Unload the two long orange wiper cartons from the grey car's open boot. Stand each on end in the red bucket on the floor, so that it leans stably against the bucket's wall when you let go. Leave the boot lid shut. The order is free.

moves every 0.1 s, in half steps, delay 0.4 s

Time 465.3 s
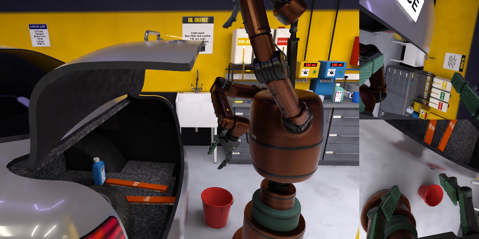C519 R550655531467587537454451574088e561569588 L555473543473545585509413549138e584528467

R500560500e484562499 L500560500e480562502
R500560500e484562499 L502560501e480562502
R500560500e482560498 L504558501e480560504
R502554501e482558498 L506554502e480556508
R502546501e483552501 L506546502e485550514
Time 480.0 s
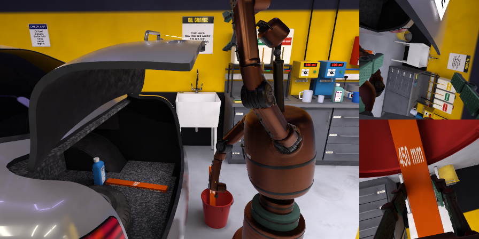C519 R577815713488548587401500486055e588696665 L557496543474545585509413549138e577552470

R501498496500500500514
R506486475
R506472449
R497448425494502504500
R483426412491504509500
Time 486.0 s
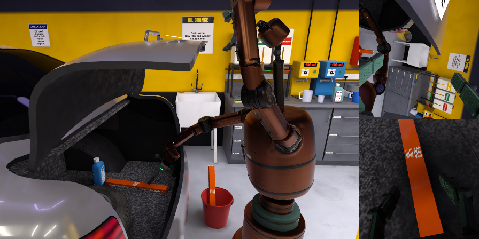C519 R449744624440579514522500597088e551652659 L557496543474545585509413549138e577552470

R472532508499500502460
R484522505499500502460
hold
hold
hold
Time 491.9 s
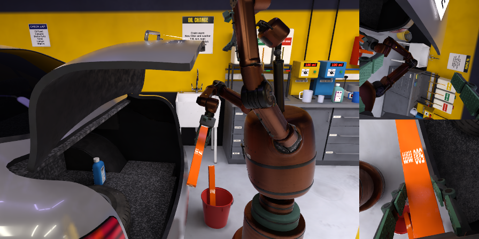C519 R540662601476596483403478509053e573588696 L557496543474545585509413549138e577552469

R547604581550496483500
R547606587549498485500
R548610592549498485500
R548610596549498487500
R548608598546498488500e458564454
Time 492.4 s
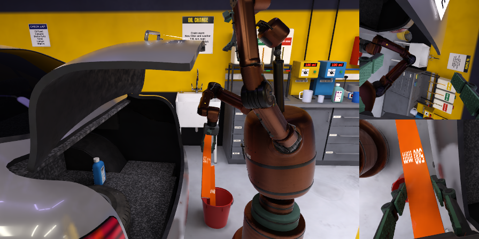C519 R550680613492599514400492500053e563592686 L557496543474545585509413549138e577552470

R547606600544498489500
R545606599541496490500
R544606597541496490500
R541604592539496492500
R537598584534496494500
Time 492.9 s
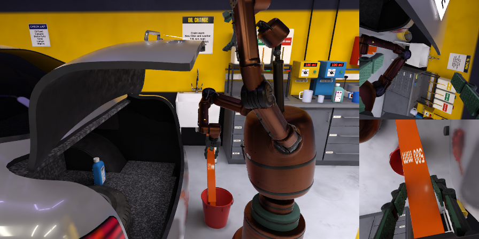C519 R559702631500589545400502498053e554604678 L557496543474545585509413549138e577552470

R532588574528496497500
R529574560522496497500
R520550540
R511528523509498499500
hold
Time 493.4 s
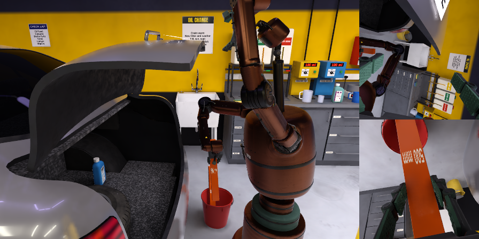C519 R567722649504574567400508497053e550621672 L557496543474545585509413549138e577552470

hold
R500500500500500500500
R500498500
R501502503
R508524513506498500500
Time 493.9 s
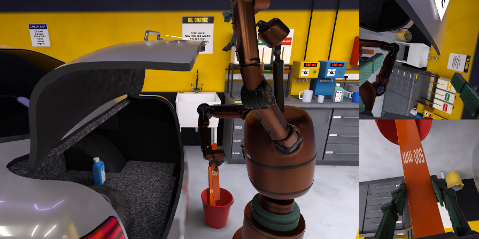C519 R570730656503568573401509496053e549628670 L557496543474545585509413549138e577552470

R516552528513496500500
R523586539521494501500
R525608544523492501500
R527626539522492503500
R527634528519492506500
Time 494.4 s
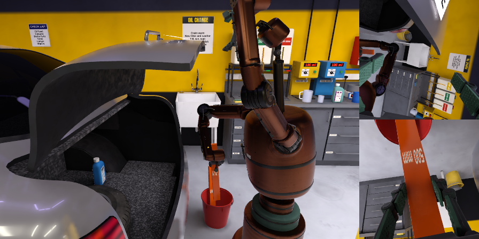C519 R571733657503567574401509495053e549631669 L557496543474545585509413549138e577552470

R525638513514490509500
R527640501511490510500
R527640488511490510500
R530638478511492512500
R532636468509492511500
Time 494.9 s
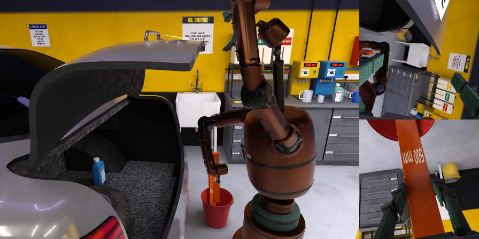C519 R576757664498555584401508492053e552655660 L557496543474545585509413549138e577552470

R536634461507492511500
R539630454
R539624452503496505500
R539612454
R534600461
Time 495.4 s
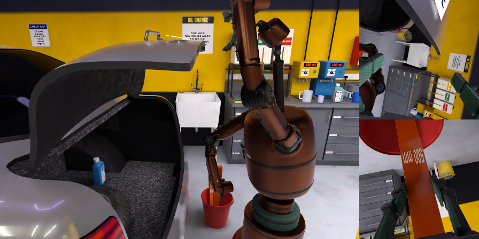C519 R581784661490547588401502488053e564681645 L557496543474545585509413549138e577551470

R524586472
R514576484
R507560492
R501544498
R499526497
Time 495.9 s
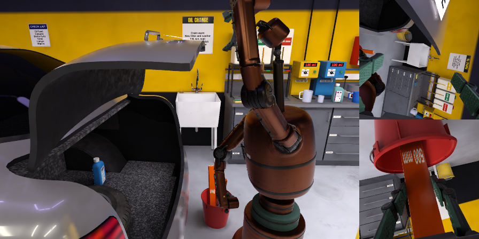C519 R588806653488545589401500486053e581698631 L557496543474545585509413549138e577551470

R499514497
hold
hold
R501500498
hold
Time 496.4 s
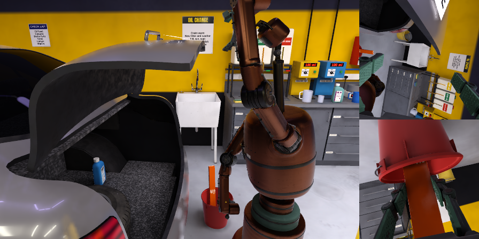C519 R588814652487545588401500486053e589704626 L557496543474545585509413549138e577552470

R501500498498500499521
hold
hold
hold
hold
hold
